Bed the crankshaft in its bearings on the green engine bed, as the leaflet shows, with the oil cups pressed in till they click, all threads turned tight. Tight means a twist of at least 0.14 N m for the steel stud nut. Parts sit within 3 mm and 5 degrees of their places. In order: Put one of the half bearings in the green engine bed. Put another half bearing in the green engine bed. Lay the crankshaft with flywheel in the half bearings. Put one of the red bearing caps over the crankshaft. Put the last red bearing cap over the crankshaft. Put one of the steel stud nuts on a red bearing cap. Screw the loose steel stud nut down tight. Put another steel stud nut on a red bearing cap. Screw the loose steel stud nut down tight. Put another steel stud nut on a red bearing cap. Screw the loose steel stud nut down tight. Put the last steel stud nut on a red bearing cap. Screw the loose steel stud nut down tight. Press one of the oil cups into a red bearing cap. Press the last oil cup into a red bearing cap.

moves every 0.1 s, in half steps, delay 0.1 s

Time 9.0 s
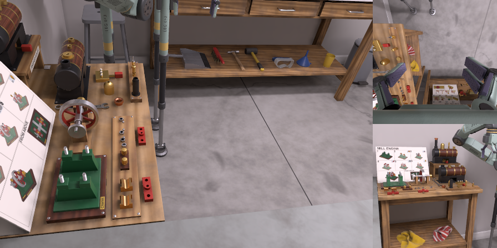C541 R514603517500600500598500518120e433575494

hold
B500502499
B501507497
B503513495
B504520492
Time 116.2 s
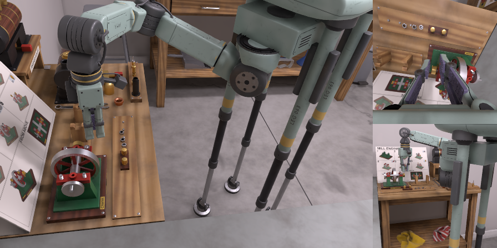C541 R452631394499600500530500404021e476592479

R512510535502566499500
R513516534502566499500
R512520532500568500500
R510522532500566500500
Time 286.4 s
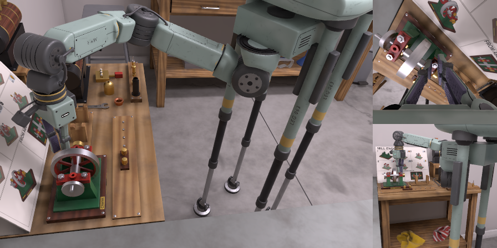C541 R435637382500600500423500563012e472593463

R500500500500500500500
hold
hold
hold
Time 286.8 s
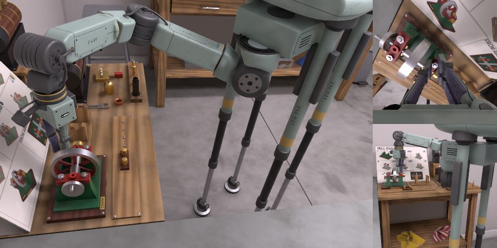C541 R435637382500600500423500564012e472593463

hold
R500500500500500500510
R500500500500500500506
hold
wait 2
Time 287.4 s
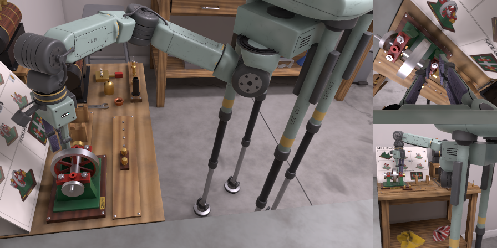C541 R435637382500600500423500564018e472593463

hold
R500488500
R500474500
R502454499
R503444498500504500512
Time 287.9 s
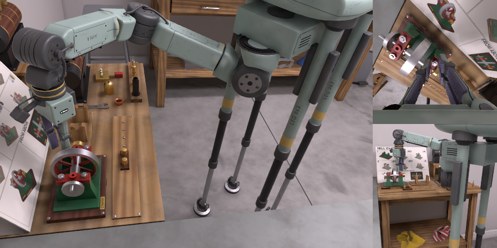C541 R435634382500600500423500564018e473592463

R506450494500514500500
R510464489500526500500
R518480483500540500500
R523492477500552500500
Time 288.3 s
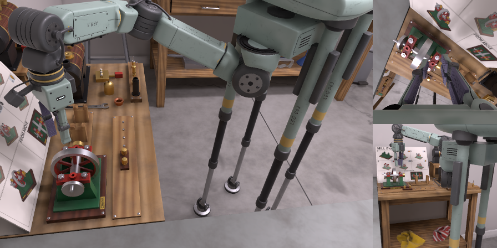C541 R438624380500600500436500577030e474586459

R524500474500556500500
R522502475499554498500
R520506479499546498500
R518510483500536500500
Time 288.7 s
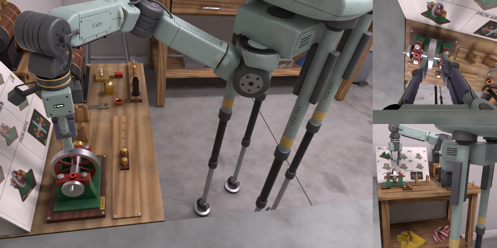C541 R442624375500600500470500595030e475583457

R512522488500524500500
R506530494500514500500
R502528499
R500518500500502500482
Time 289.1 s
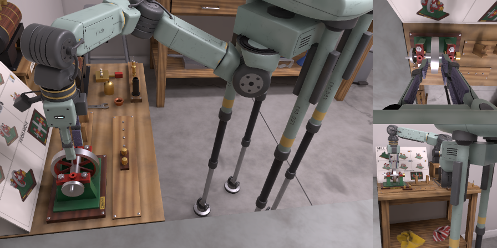C541 R444629373500600500482500598030e475584457

R500510500
hold
hold
hold
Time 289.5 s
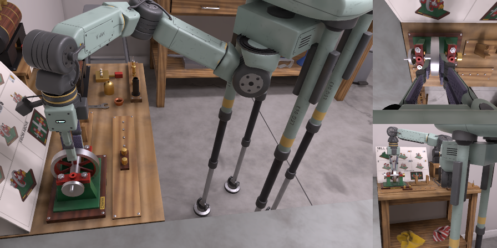C541 R444631373500600500482500598018e475585457

hold
R500500500500500500493
R500500500500500500504
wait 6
R497500499501500497500
R497500499501500495500
R497500499501500495500
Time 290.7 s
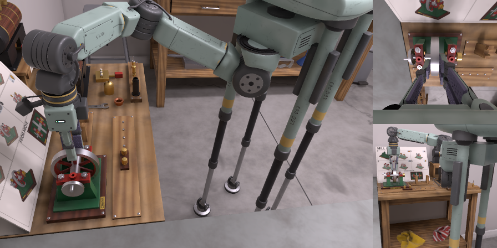C541 R444631373501600500482500598018e474585457

R498500501500500496512
hold
hold
hold
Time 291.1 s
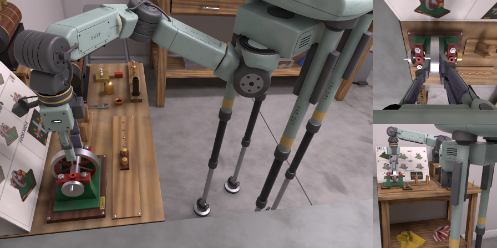C541 R444631373504600501482500598026e474586455

hold
hold
R499488498500500504500
R499474498501500509500
R502460499
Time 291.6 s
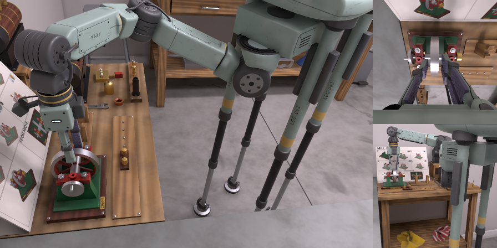C541 R443630373503600501482500598030e474585455

R504454500
R504468500
hold
hold
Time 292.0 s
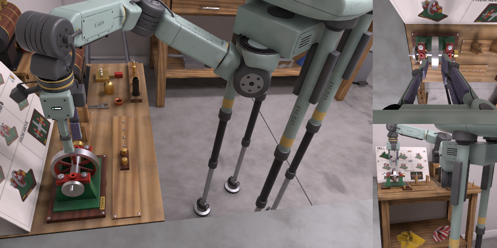C541 R444622373500600501482499598030e476581455

hold
hold
R500490500
R501480502500502500500
R509478507500512500500
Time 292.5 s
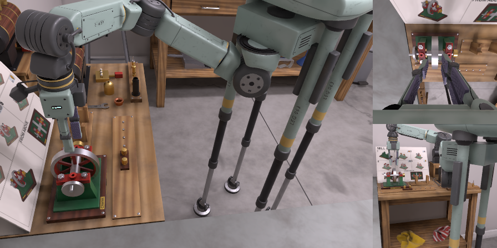C541 R444621373500600501483499598030e477580454

R517488513500524500497
R529500522500538500497
R539510530500552500500e503502547
R548516537500562500500e500512554
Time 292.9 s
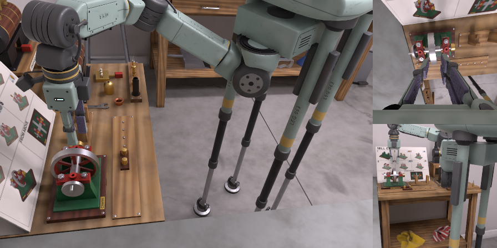C541 R448619376500600501499499600027e478578458

R549522539500566500500e508504556
R549528536499568498500e507508551
R544530532499568498500e502516546
R538542529501568497500e500518539
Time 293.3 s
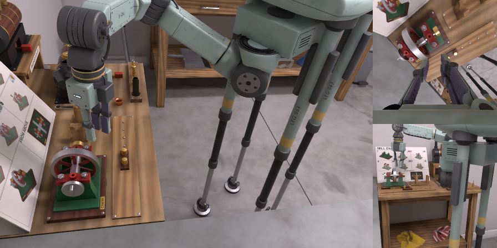C541 R459624384500600500550500587027e479580472

R530552524502568499500e494530534
R528558520502568499500e496530528
R527558519499566498500e503516528
R523554519499560498500e508502525
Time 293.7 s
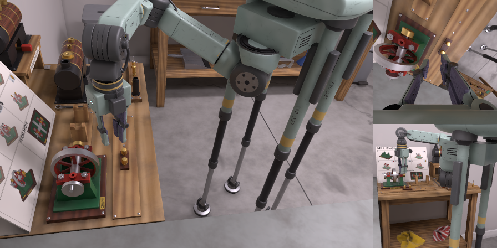C541 R465633389500600500581500558027e478584477

R519548517500552500500e507498519
R513546511500540500500
R511544507500528500500
R505534504
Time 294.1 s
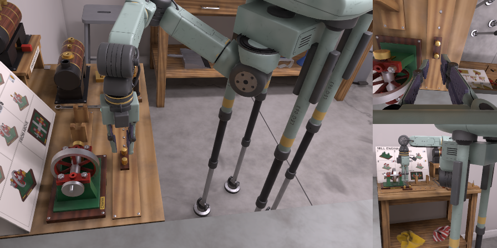C541 R469644392500600500597500523027e480585482

R501522502500504500500
R500510500
hold
hold
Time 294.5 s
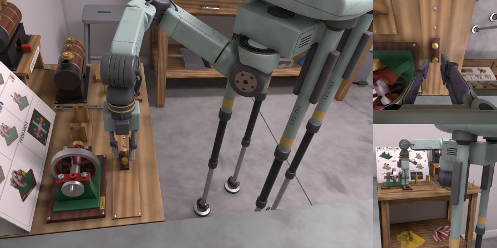C541 R470649392500600500599500517027e479586482

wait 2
R500508500
R500518500
R500526500
R500526500
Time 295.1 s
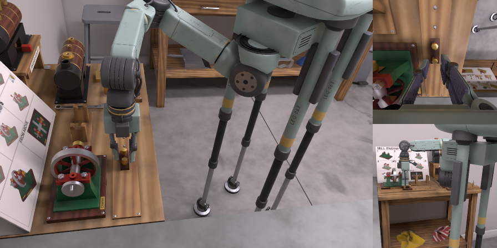C541 R470653392500600500598500517027e479587482

R500522500
R500516500
R500508500
hold
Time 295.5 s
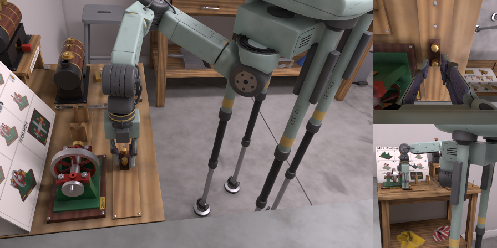C541 R470656392500600500598500517027e478589482

hold
R500500500500500500473
hold
hold
hold
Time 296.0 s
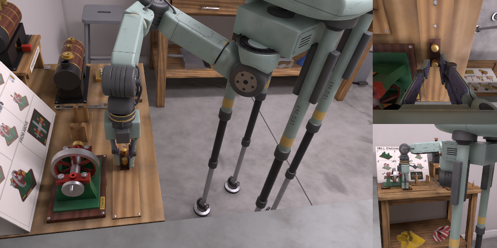C541 R470656392500600500598500517015e478589482

hold
hold
hold
hold
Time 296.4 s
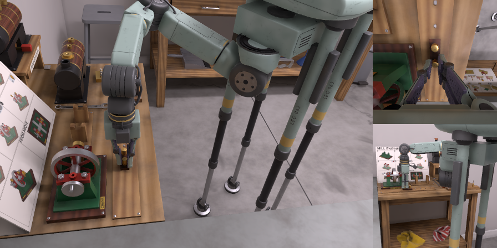C541 R470656392500600500598500517014e478589482

hold
hold
R500490500
R500478500
R500462500
